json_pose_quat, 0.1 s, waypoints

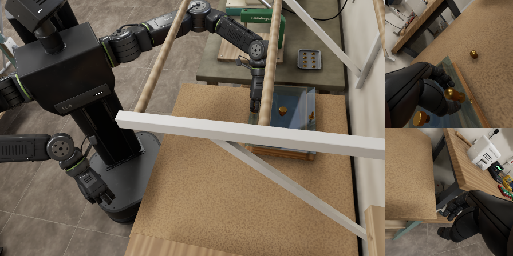R 490 -41 148, 0 1 -100, 97 26 0, 20, tips 13 23 105, 20 56 105, 6 55 105, -8 34 55, -18 33 50. L 392 548 89, 0 0 -100, -82 57 0, 28, tips 13 -19 105, 20 -59 105, 6 -60 105, -8 -34 53, -18 -33 47. Base. Camera 980 108 937, -58 18 -79, 45 89 -12
{"right": {"position": [0.490, -0.041, 0.148], "rotation": [0.001, -0.609, -0.793, -0.002], "gripper": 0.020, "thumb": [0.013, 0.023, 0.105], "index": [0.020, 0.056, 0.105], "middle": [0.006, 0.055, 0.105], "ring": [-0.008, 0.034, 0.055], "little": [-0.018, 0.033, 0.050]}, "left": {"position": [0.392, 0.548, 0.089], "rotation": [0.000, -0.462, 0.887, 0.000], "gripper": 0.028, "thumb": [0.013, -0.019, 0.105], "index": [0.020, -0.059, 0.105], "middle": [0.006, -0.060, 0.105], "ring": [-0.008, -0.034, 0.053], "little": [-0.018, -0.033, 0.047]}, "base": [0.000, 0.000, 0.000]}

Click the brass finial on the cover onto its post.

{"right": {"position": [0.490, -0.041, 0.149], "rotation": [-0.002, -0.610, -0.792, -0.008], "thumb": [0.012, 0.022, 0.105], "middle": [0.006, 0.056, 0.106], "little": [-0.018, 0.033, 0.049]}, "left": {"position": [0.392, 0.547, 0.109], "rotation": [0.003, -0.462, 0.887, 0.000], "thumb": [0.013, -0.020, 0.105], "ring": [-0.008, -0.034, 0.055], "little": [-0.018, -0.033, 0.049]}}
